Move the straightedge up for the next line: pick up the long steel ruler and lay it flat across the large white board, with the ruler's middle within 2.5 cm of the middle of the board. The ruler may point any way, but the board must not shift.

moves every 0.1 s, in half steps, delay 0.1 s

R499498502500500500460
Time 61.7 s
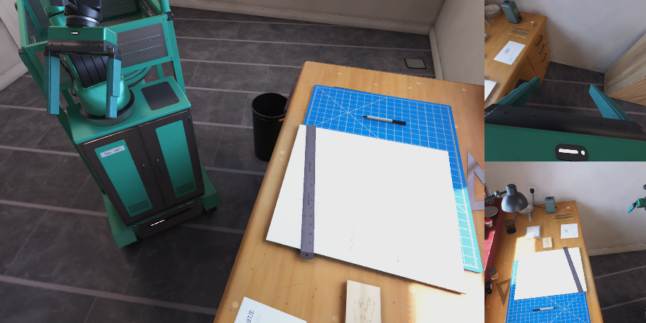C548 R411605378492573432402505518128e357515502

R513500504501500498460
R538502506504498495460
R566506510506496493500
R590508512507496490460
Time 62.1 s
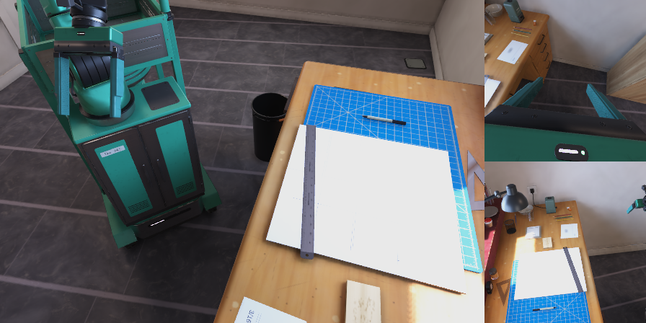C548 R418606379495575434402508517088e359513498

R603514512508494488476
R605514512508494486500
R605516512510494486500
R604518514510494486500
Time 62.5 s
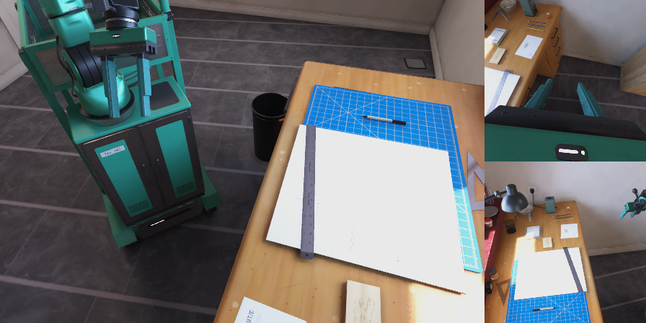C548 R441609382504579439402516514064e367509487

R605520512508494486500
R603520512508494486500
R605524512510492486500
R602526514511492484500
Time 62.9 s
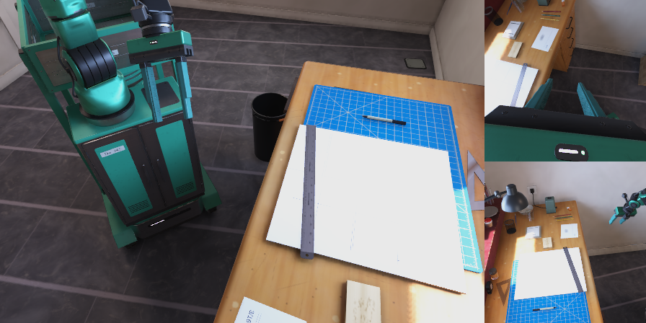C548 R463614384514582445404524512064e377507475

R603528512511494484500
R600528513509494484500
R600532513509492484500
R598534513511492484500
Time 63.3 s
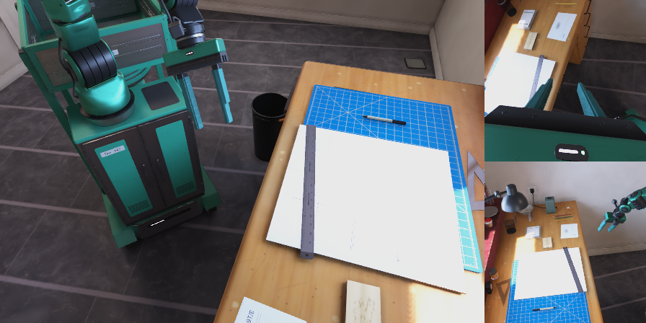C548 R485621386525584452406534509064e389508463

R597538510511492484500
R594540512511492482500
R596544512511494482500
R590546510511494482500
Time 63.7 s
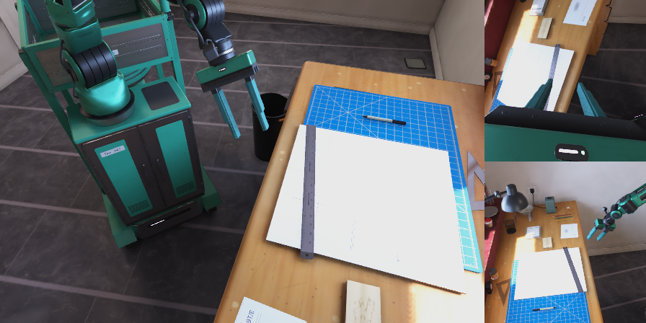C548 R506631388537584461410544509064e402511451

R592550513511492482500
R589552510511492482500
R578550509509492484500
R562540507508494486500
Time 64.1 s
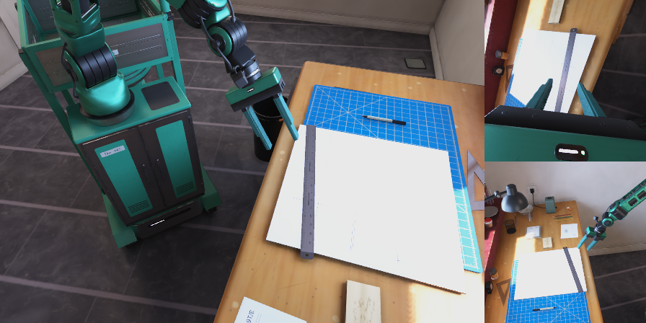C548 R525642390548582470416553508064e415517438

R543528508505496489500
R524516504504496493500
R512508503
R504502501501500498500
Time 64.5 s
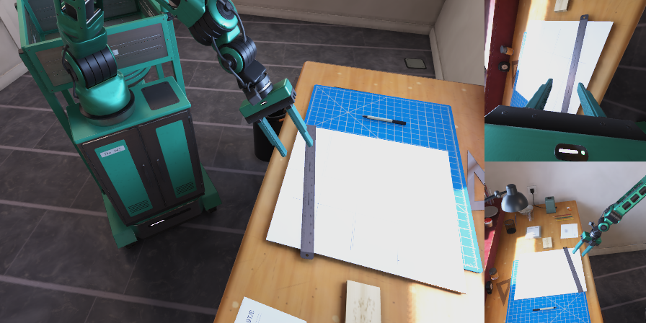C548 R532647391553580474418557508064e419520433

hold
hold
hold
hold
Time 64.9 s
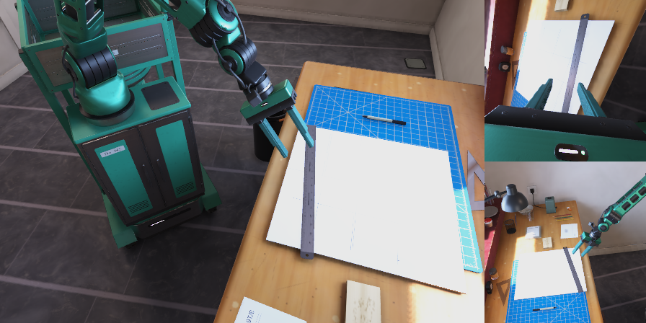C548 R532647391554580473418557508064e420520433

hold
R497496503
hold
R499496504
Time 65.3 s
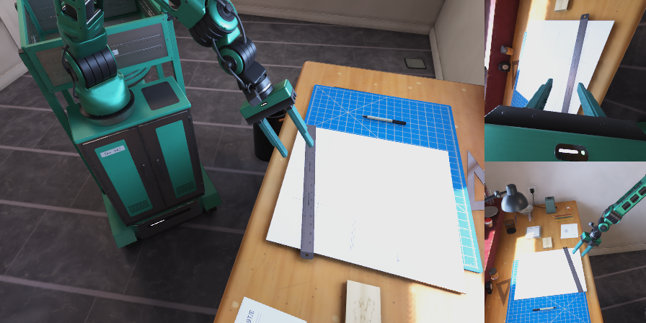C548 R532647391554580473418557508064e419520434

hold
hold
R499500502500500500473
R506506500503500505500
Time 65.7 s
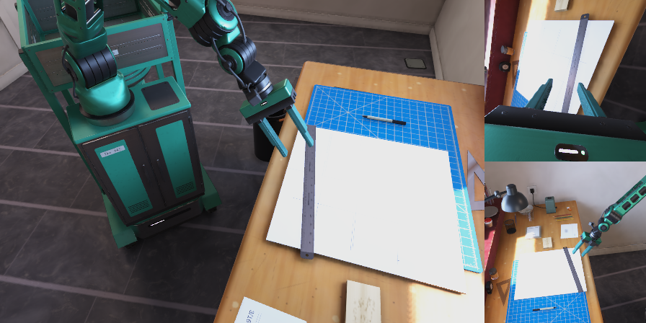C548 R532647391554580473418557508064e419520434

R513516497507500512500
R518528497511500522500
R520534495513500527500
R520538495513500528500
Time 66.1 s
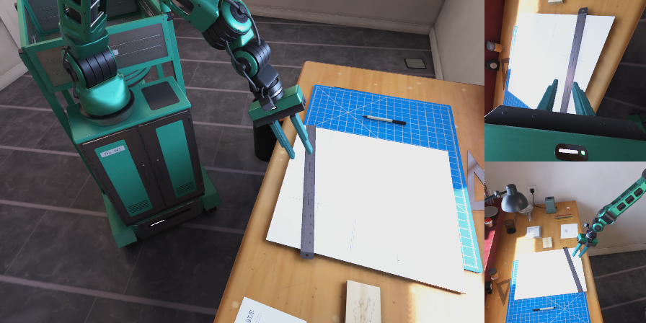C548 R536652390542589480411544512037e427525429

R520538495515500529500
R518538495515500529500
R516536496513500528500
R515538500513500528500
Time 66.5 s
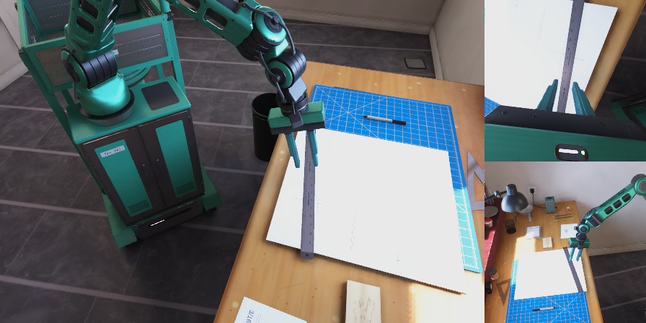C548 R540661389521597490404523515037e441536423

R511536499513500527500
R508532500512500524500
R506524502509500519500
R504514501505500512500
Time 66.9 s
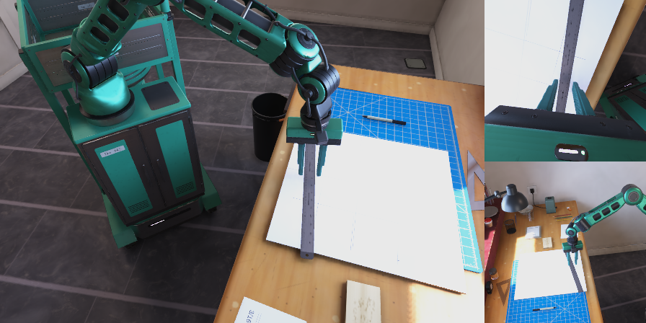C548 R542668389503600499401503516037e454548422

R500508500502500507500
hold
hold
R499496502500500500500
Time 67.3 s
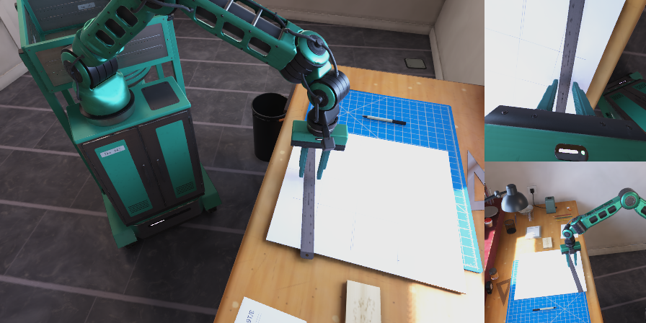C548 R542670388500600500401500516037e456550422

hold
hold
hold
R501510504
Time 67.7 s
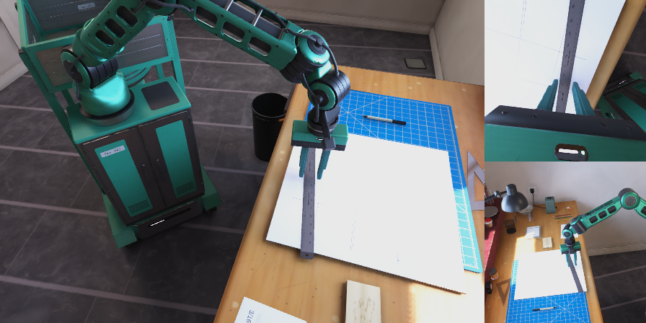C548 R542669388500600500401500516037e456550422

R502520507
R500522506
R499516504
R499514502
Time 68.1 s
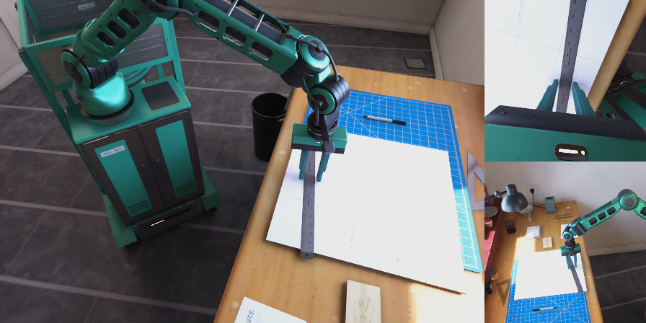C548 R543674389500600500401500516037e458552421

R499510502
hold
hold
R499502502500500500497
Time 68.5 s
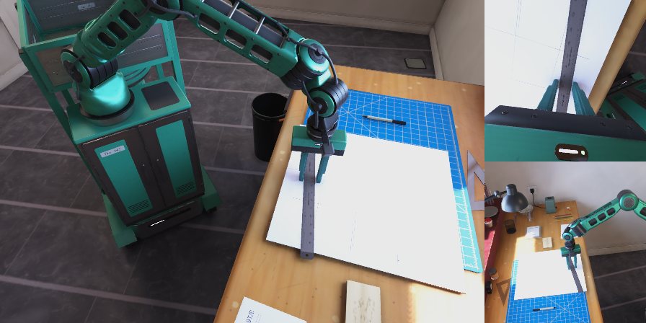C548 R543675389500600500401500516037e458552421

hold
hold
hold
hold
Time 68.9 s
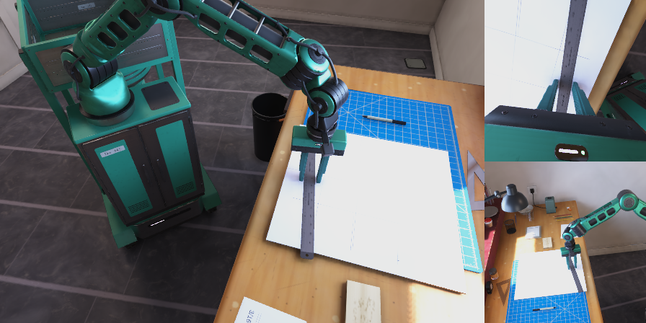C548 R543675389500600500401500516034e458553421

R498502501500500500497
hold
R498502501500500500497
hold
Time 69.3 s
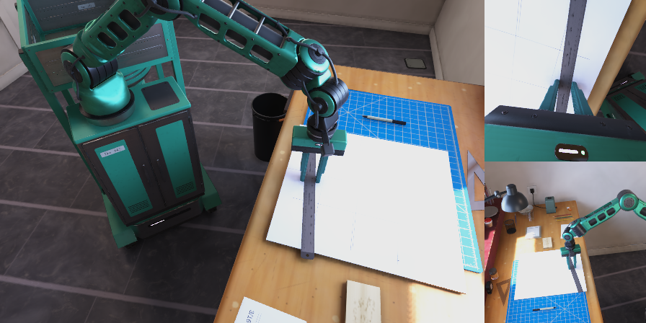C548 R543675389500600500401500516031e458553421

hold
hold
hold
R498498501
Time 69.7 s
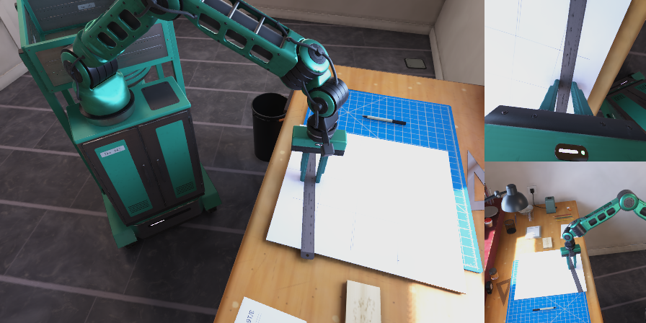C548 R543675389500600500401500516031e458553421

R498492501
R499486502
R504482501
R508480500
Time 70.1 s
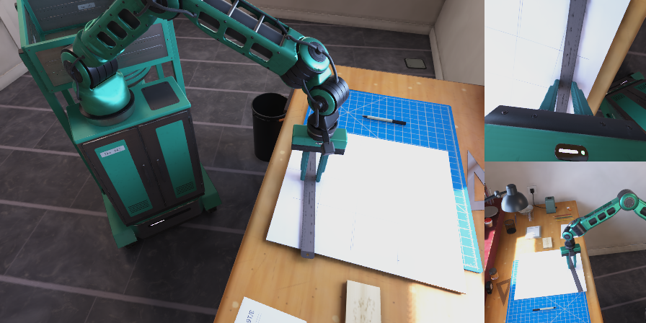C548 R543673389500600500401500516031e458552421

R515476498
R522472494499500498500
R527474493
R533476493
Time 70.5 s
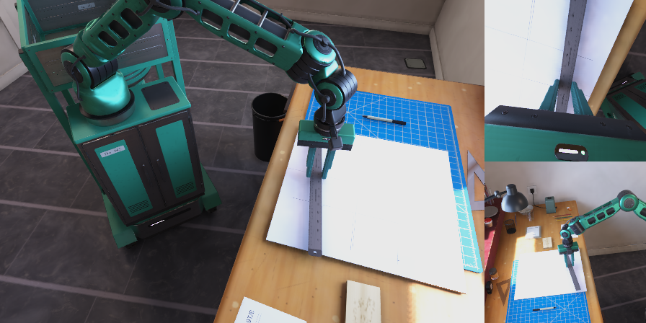C548 R548668387501600500401501516031e460553423

R539478492501500498500
R544480489499500496500
R547486488
R549490489499500496500
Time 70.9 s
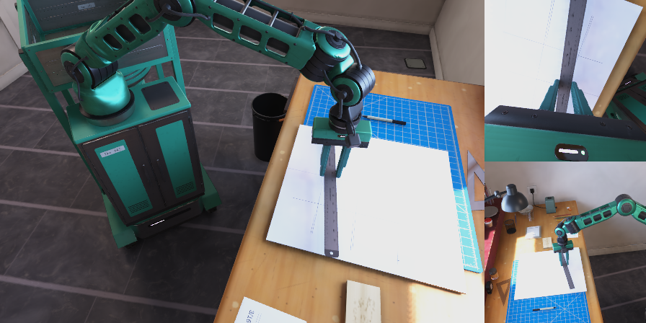C548 R558664385503600500401503516031e465560424

R547496486
R547502488
R546508490499500498500
R542512489499500496500
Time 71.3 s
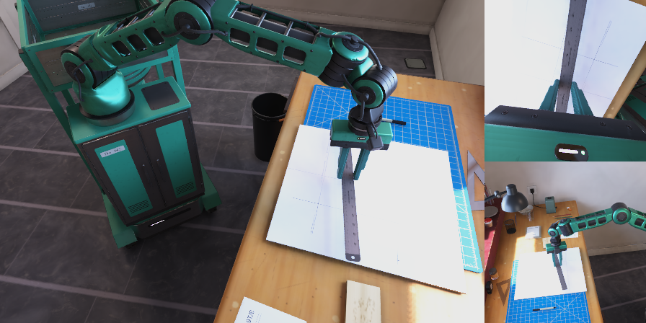C548 R568665382504600500401504517031e473571425

R539516492499500496500
R531520492
R526520495
R519520497499500498500
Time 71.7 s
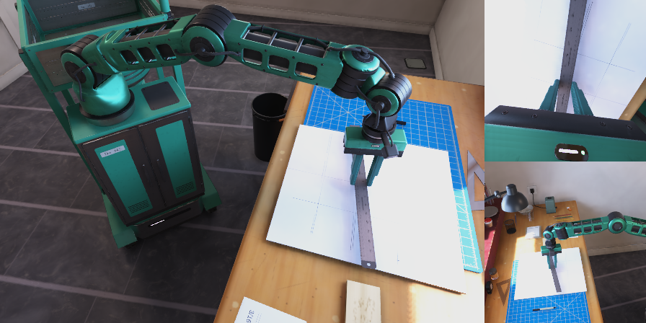C548 R576669380505600499402505517031e479586425

R515520500e524598488
R506516502e518586488
R499516504e512568487
R493506502e506550485
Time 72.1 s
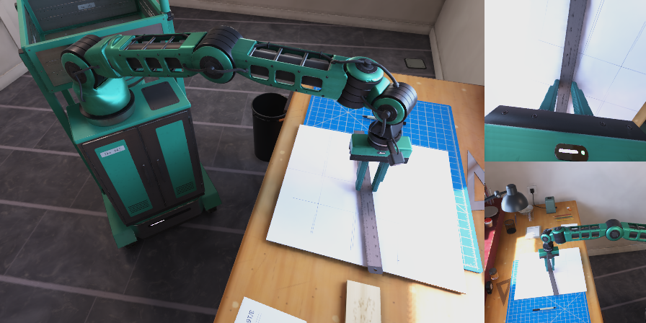C548 R580673379506600499402506516031e482594425

R491508504e506548487
Re506544487
hold
hold
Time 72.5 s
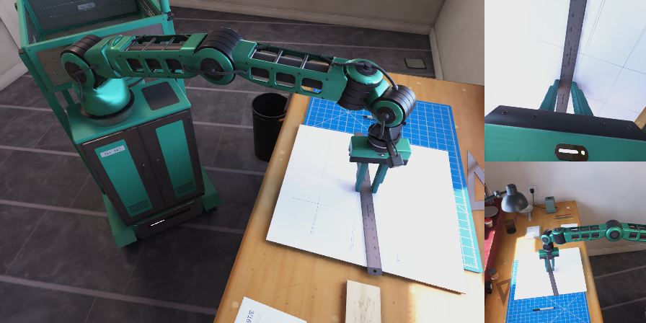C548 R579674379506600499402506516031e482595425

hold
R493498504501500498508
hold
hold
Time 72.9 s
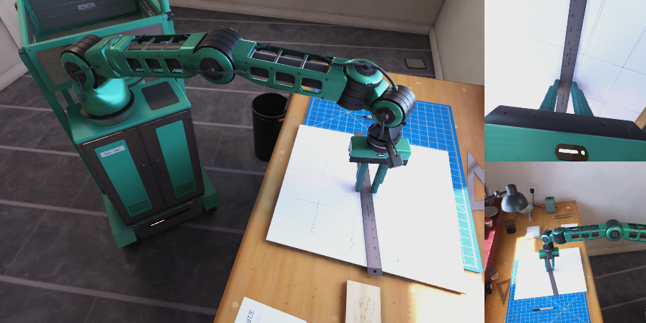C548 R579674379507600499402507516039e482594425

hold
R492496506
R492480506499500498500
R495464505496500493540
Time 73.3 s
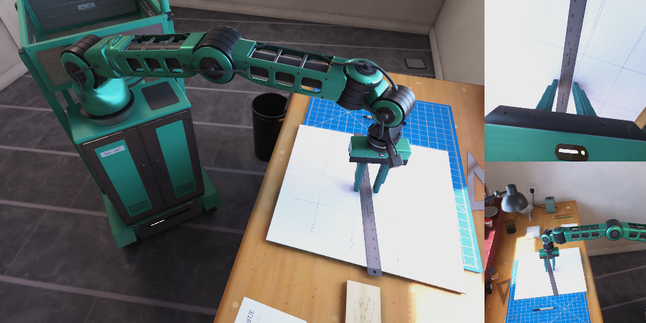C548 R580673379507600499402507516039e481592425

R493452502494502484540e475444485
R493452502492502477540e457420476
R489448503489500474540e441410465
R486446506485500471520e430414460
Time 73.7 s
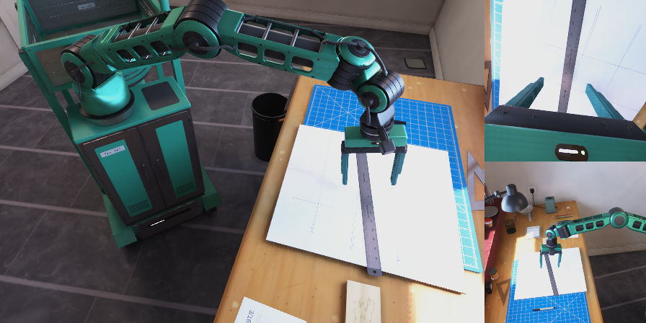C548 R579663379522597493404523516119e470569422

R483446510485500471500
R478444511485500471500
R477448514487498472500
R475448514488498470500
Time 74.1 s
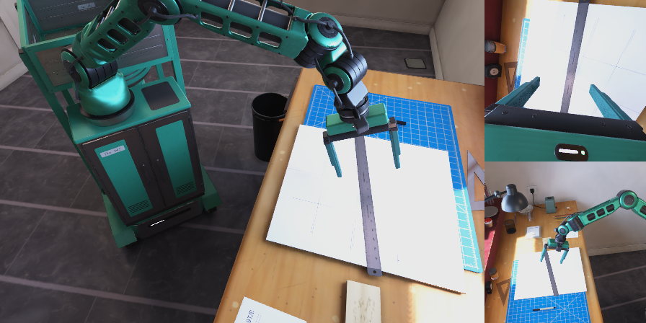C548 R575652381543589483411545512128e452549417

R472452513488500470500
R469454516487500472500
R470458517489500474500
R478470513493500481500
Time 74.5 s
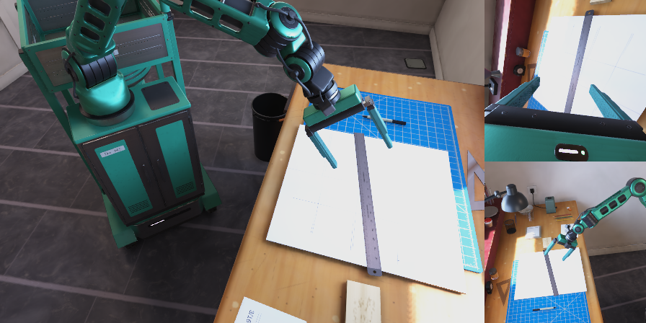C548 R569642384561576475423564507128e438536418

R485482508497500489500
R492492506
hold
hold
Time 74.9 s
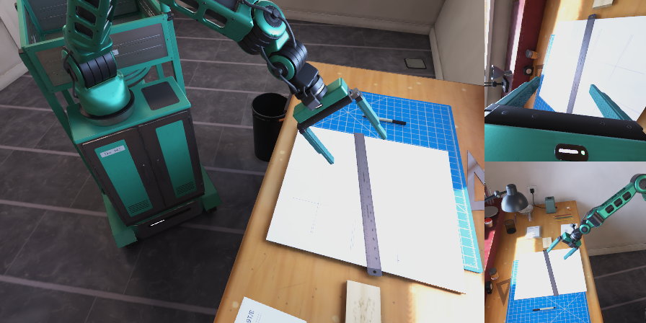C548 R567640384564572474427568506128e434534419

hold
hold
hold
hold
